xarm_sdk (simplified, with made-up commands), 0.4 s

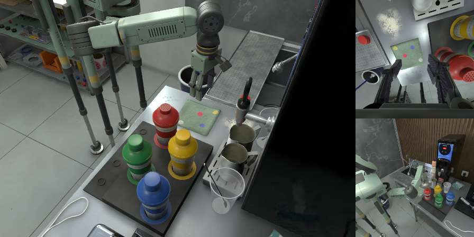R 685 -100 998, 0 0 -100, -9 -100 0, 63. Base. Camera 1034 -684 1578, -42 54 -73, 79 62 0
arm.set_servo_cartesian([684.7, -99.5, 998.2, 180.0, 0.0, -5.3])
arm.set_gripper_position(443)
base.move(0.0, 0.0, 0.0)

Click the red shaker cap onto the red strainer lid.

arm.set_servo_cartesian([686.4, -89.1, 994.0, 179.9, 0.0, -5.4])
